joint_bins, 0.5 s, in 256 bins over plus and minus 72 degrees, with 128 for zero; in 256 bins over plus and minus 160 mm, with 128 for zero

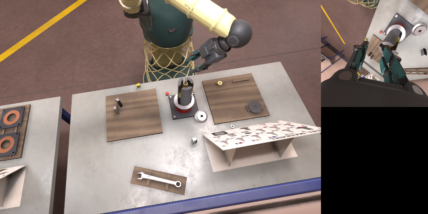R joints 143 1 46 79 -35 -107 121, 680 22 328, -26 -47 -84, 91 18 -37, 42. Torso joints 509. Base. Camera 1200 -153 993, -46 1 -89, 13 99 -6

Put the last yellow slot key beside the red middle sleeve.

142 153 126 156 123 142 129 96 128 128 128 128
